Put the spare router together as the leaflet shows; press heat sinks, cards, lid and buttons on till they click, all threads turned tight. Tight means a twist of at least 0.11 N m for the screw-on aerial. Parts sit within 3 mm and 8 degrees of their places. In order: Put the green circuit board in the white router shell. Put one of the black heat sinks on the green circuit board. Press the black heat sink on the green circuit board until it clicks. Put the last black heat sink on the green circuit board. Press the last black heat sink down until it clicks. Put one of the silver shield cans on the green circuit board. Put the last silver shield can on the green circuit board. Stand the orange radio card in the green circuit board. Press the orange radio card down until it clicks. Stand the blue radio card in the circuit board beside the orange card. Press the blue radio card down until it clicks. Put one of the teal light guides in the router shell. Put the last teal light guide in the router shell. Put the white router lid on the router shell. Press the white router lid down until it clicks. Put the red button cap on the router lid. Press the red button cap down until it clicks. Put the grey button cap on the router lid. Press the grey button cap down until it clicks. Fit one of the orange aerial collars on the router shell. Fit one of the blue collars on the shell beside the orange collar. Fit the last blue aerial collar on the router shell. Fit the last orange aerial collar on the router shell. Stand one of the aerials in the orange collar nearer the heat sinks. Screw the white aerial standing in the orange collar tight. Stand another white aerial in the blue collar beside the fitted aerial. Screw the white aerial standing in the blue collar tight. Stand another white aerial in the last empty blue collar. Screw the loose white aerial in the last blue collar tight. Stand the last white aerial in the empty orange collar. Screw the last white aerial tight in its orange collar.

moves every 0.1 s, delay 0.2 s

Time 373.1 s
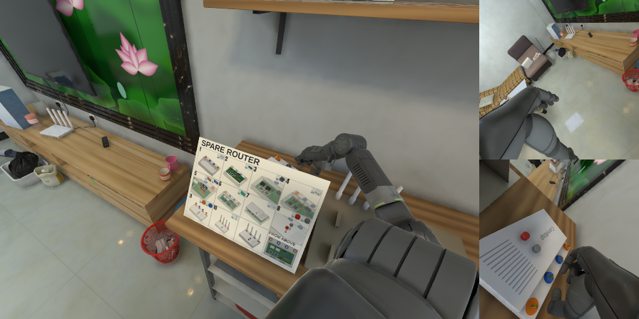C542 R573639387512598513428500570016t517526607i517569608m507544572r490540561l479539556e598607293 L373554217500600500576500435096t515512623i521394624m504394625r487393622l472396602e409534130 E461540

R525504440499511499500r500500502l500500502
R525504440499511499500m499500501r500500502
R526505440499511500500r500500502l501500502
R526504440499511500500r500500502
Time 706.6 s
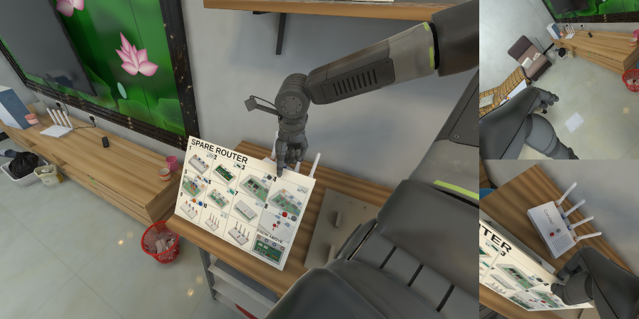C542 R530597347488589455541545579000t515539624i517551626m507545562r490543556l478541551e585504312 L373554217500600500576500435096t515512623i521394624m504394625r487393622l472396602e409535130 E461540

R514499497
R514499497
R512500498
R507500499
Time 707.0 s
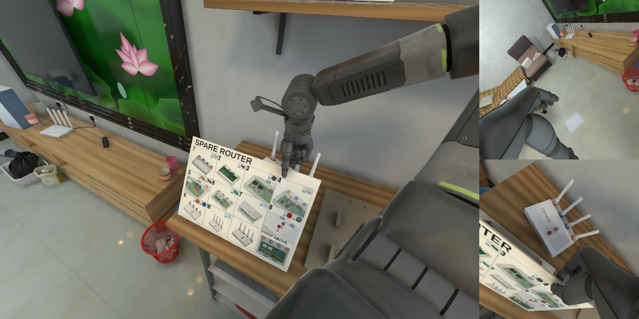C542 R535597346488589455541545579000t515539624i517551626m507545562r490543556l478541551e589504308 L373554217500600500576500435096t515512623i521394624m504394625r487393622l472396602e409535130 E461540

R504500500
hold
hold
hold
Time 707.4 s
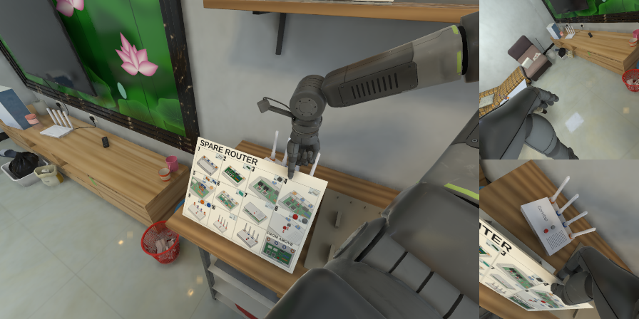C542 R538597345488589456541545579000t515539624i517551626m507545562r490543556l478541551e591504307 L373554217500600500576500435096t515512623i521394624m504394625r487393622l472396602e409535130 E461540

Rt501510497i502489496
Rt500499500i500499500
Ri500501500
Rt500499500i499502500
Rt500499499i499503500
Rt500498499i499504500
Rt500492500i498515500m500499504r500500503l500500502
Rt500486500i498523498m500498507r500499504l500499503
